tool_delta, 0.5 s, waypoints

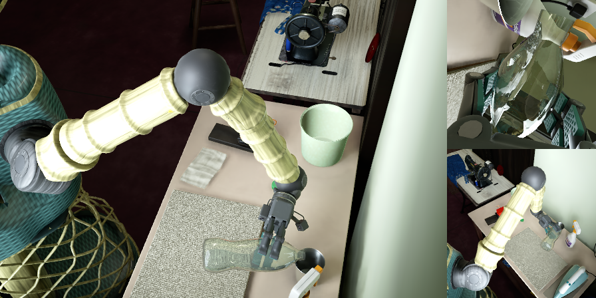R 61 1213 675, -34 16 -93, 15 -97 -22, 78. Camera 1351, -3 76 65, 100 4 0

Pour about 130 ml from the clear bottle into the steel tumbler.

R500504499498499495497
